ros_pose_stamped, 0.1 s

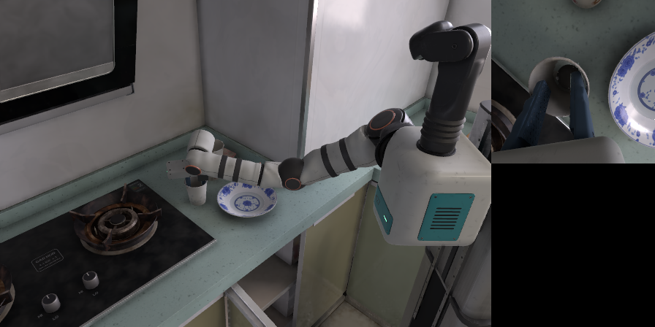R 560 -377 875, 10 -39 -91, -97 -24 -1, 35. Camera 394 638 1620, 2 -83 -55, -100 -2 -1
pose: {position: {x: 0.5596, y: -0.3773, z: 0.8749}, orientation: {x: 0.769, y: -0.604, z: 0.164, w: 0.125}}
gripper: {position: 0.0354}

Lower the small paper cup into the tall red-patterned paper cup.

pose: {position: {x: 0.5592, y: -0.3779, z: 0.8820}, orientation: {x: 0.769, y: -0.605, z: 0.164, w: 0.125}}
gripper: {position: 0.0406}
